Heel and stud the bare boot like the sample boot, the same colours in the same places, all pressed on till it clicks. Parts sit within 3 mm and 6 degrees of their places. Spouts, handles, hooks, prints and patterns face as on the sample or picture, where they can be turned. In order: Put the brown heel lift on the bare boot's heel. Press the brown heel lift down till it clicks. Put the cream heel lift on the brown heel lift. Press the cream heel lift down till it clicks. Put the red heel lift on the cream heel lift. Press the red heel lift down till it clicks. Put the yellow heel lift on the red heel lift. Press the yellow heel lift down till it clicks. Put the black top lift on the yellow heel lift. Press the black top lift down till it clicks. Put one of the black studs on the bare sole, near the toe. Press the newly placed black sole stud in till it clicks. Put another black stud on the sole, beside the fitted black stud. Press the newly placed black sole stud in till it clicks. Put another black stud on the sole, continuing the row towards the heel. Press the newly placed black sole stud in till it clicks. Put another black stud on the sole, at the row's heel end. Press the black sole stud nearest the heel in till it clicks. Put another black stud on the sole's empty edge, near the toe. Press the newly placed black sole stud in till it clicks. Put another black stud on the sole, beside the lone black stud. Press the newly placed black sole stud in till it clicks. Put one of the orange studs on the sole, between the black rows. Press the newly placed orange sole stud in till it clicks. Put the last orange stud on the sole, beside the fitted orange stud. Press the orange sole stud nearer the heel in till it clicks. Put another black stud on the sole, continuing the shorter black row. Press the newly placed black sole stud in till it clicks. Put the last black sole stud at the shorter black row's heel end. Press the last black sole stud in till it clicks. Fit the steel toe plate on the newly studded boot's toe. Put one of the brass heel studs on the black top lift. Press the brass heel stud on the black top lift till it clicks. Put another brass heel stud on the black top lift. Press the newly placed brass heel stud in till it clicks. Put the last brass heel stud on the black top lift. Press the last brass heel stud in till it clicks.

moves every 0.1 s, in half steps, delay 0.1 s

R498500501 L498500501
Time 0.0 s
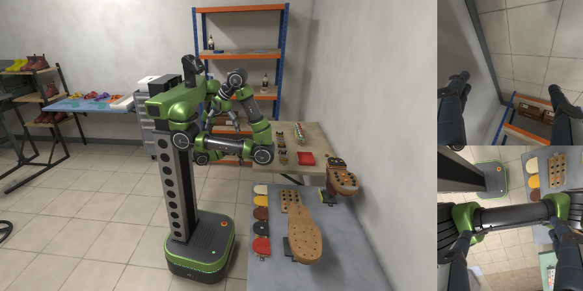C528 R500603491500600500595500470126t500425646i512574647m488574647e545628477 L552753642542588523412533534126t500575645i512426647m488426647e461707600

L495500511500496500500
L490502528500488500500
L480504554500476500500
L471506579500466500500
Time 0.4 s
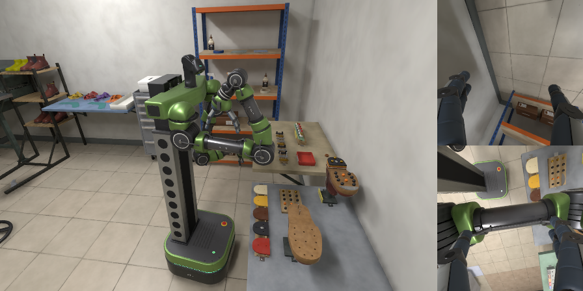C528 R500604491500600500595500470126t500425646i512574647m488574647e545628477 L551753646541588525410533529126t500575645i512426647m488426647e462708599

L460506596500458500500
L450506602500454500500
L440506602500454500500
L433506602503454501500
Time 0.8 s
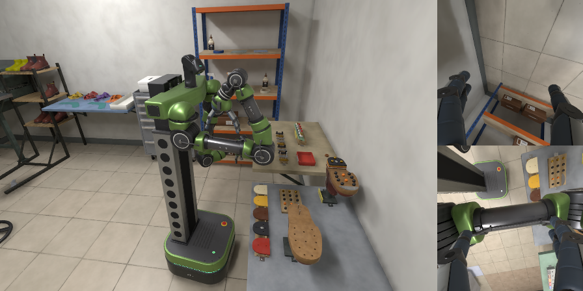C528 R500604491500600500595500470126t500425646i512574647m488574647e545628477 L543755662534588534406534506126t500575645i512426647m488426647e469709595

L425506597503454501500
L417506595501452502500
L411506590500452500500
R497498499 L402506584500452500500
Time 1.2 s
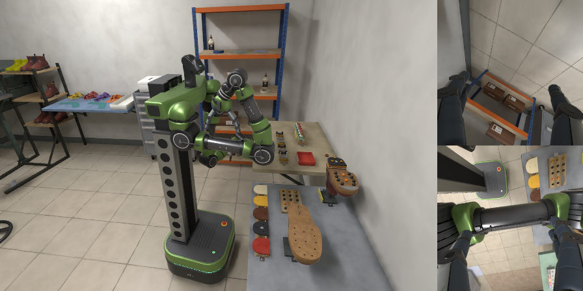C528 R500604491500600500595500470126t500425646i512574647m488574647e545628477 L530756679524588541408534481126t500575645i512426647m488426647e476710594

L407504570501458502500
L419504555501466502500
L445502536501476502500
L468500521
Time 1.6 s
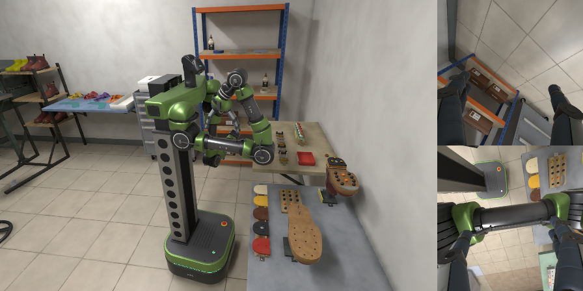C528 R500603491500600500595500470126t500425646i512574647m488574647e545628477 L516757689514588546414534463126t500575645i512426647m488426647e481710595

hold
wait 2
L499500498
hold
R496496501 L499496498
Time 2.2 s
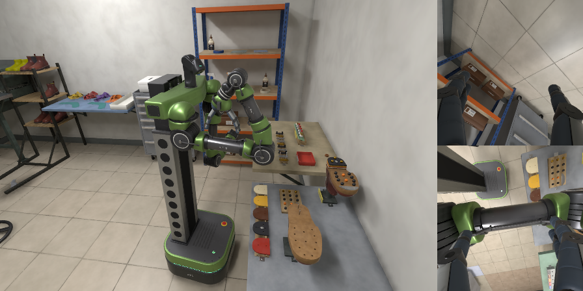C528 R500603491500600500595500470126t500425646i512574647m488574647e545628477 L515757690513588546414533461126t500575645i512426647m488426647e482711596

R497488499e500490500 L500488500e500488500
R497480499e500480500 L500478500e500478500
R497470499e500472500 L498468501e500468500
R496462501e500464500 L497462499e499460498
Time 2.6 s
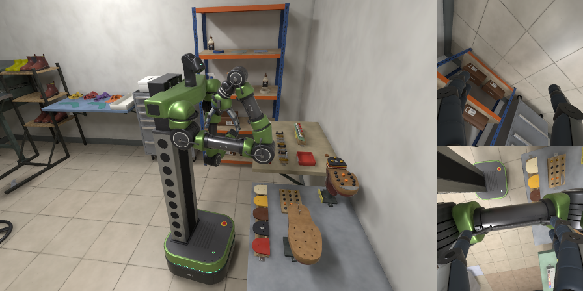C528 R500601491500600500595500470126t500425646i512574647m488574647e545625477 L515754690513588546414533461126t500575645i512426647m488426647e482708596

R497452499e500454500 L497452499e499452498
R497444499e500444500 L497444499e500446500
R497436499e500438500 L498436501e500444500
R497432499e500432500 L498432501e501444502
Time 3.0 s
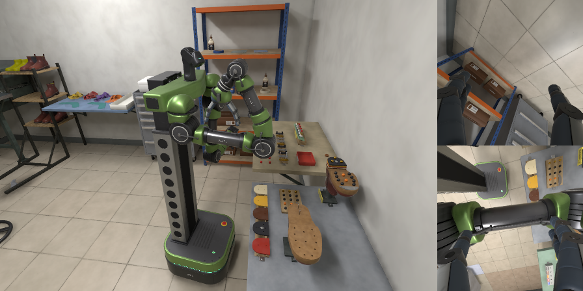C528 R500592491500600500595500470126t500425646i512574647m488574647e545616477 L515745690513588546414533461126t500575645i512426647m488426647e482700596

R498436501e500438500 L500436500e500444500
R498438501e500440500 L499438498e500444500
R498444501e500444500 L499442498e500444500
R497444499e500444500 L497442499e500444500
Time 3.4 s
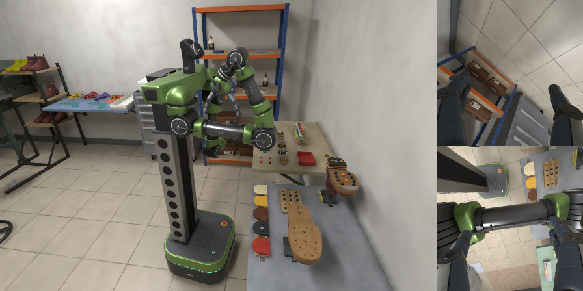C528 R500581491500600500595500470126t500425646i512574647m488574647e545606477 L515734690513588546414533461126t500575645i512426647m488426647e482690596

R496444501e500446500 L498444501e500444500
R496442501e500444500 L498442501e500444500
R496444501e500446500 L498446501e500444500
R497444499e500446500 L498444501e500444500
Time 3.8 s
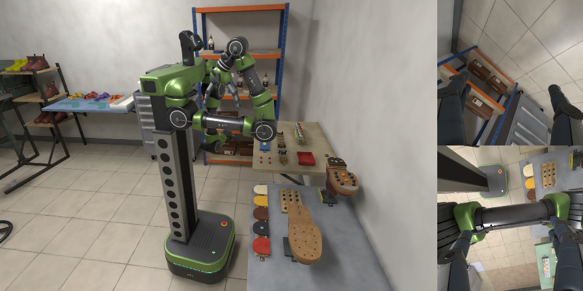C528 R500572491500600500595500470126t500425646i512574647m488574647e545596477 L515725690513588546414533461126t500575645i512426647m488426647e482681596

R497446499e500448500 L497446499e500444500
R497444499e500446500 L499442498e500444500
R497444499e500446500 L499444498e499444498
R497442499e500444500 L500442500e500444500
